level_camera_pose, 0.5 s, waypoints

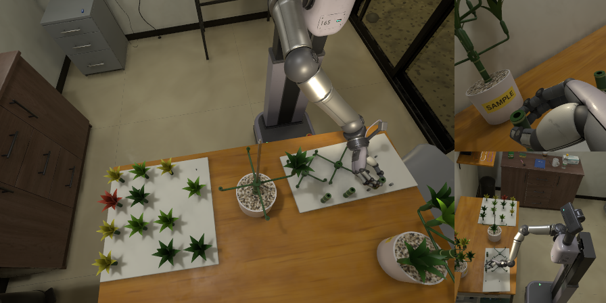R 416 710 254, 67 31 -67, -71 1 -71, 12, tips 13 26 104, 20 52 105, 5 51 106, -8 35 49. Base. Camera 807, -8 88 47, 100 9 0
R604678314567531433429501429012t500500500i500500500m500500500r500500500 B500500500

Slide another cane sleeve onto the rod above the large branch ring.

R595661317560531426422500437000t500508498i499496499m500495498r500501498
